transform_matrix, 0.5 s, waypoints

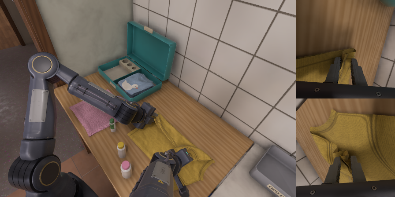R 495 -53 33, 67 5 -74, -73 26 -63, 20. L 548 182 30, 71 4 -71, 71 5 71, 20. Base. Camera 182 -180 670, 47 53 -71, 77 -64 3
right matrix: -0.166 -0.727 0.666 0.495 -0.964 0.261 0.046 -0.053 -0.207 -0.635 -0.745 0.033; gripper: 0.020
left matrix: -0.063 0.705 0.706 0.548 0.998 0.046 0.043 0.182 -0.002 0.707 -0.707 0.030; gripper: 0.020
base: 0.000 0.000 0.000

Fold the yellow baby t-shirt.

right matrix: -0.189 -0.932 0.308 0.429 -0.979 0.205 0.017 -0.060 -0.079 -0.298 -0.951 0.098
left matrix: -0.062 0.932 0.357 0.478 0.998 0.057 0.025 0.181 0.003 0.358 -0.934 0.096
